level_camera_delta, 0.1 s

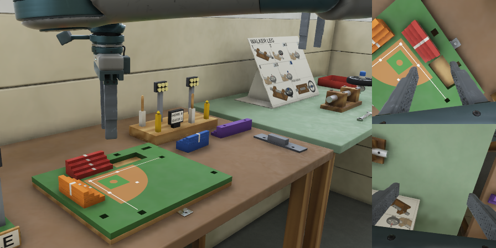R 438 101 1321, 0 100 0, -63 0 -78, 128. L -160 257 781, 0 100 0, -31 0 95, 60. Base. Camera 367, 1 29 96, 100 -4 0

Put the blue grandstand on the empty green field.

R500500500500500500500 L530499530500546500500 B500500500
